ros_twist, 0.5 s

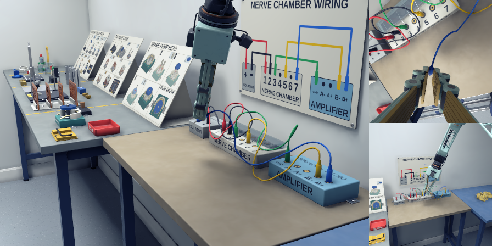R 833 250 150, 1 36 -93, -57 -77 -30, 10. Camera 365 -687 405, 40 88 -27, 91 -41 -1

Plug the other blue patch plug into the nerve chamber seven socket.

twist: {linear: {x: 0.075, y: -0.048, z: 0.025}, angular: {x: -0.33, y: -0.57, z: 0.26}}
gripper: {position: 0.000}
